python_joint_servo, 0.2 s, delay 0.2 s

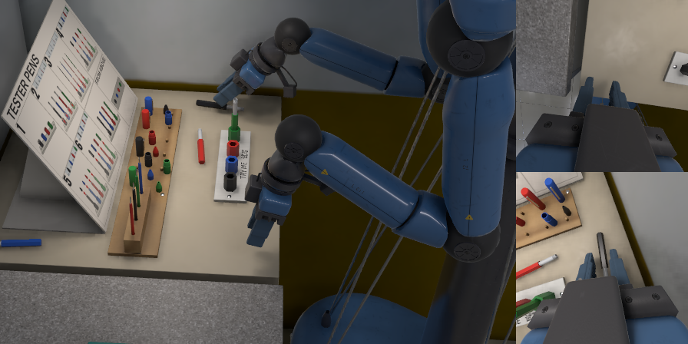R joints 11 -21 126 1 -65 -2, 438 -280 899, 63 -10 -77, -16 -99 0, 27. L joints -13 -18 137 -3 -104 12, 350 166 927, 26 0 -97, 0 -100 0, 30. Torso joints 714. Base. Camera 362 1169 1943, -1 -75 -66, -100 -3 5
right.servo_j([0.190, -0.368, 2.195, 0.023, -1.133, -0.036])
right.gripper.move(0.027)
left.servo_j([-0.231, -0.315, 2.390, -0.061, -1.823, 0.208])
left.gripper.move(0.030)
torso.move(0.714)
base.move(0.000, 0.000, 0.000)

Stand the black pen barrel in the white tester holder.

right.servo_j([0.191, -0.370, 2.144, 0.024, -1.080, -0.038])
left.servo_j([-0.232, -0.314, 2.390, -0.061, -1.823, 0.209])
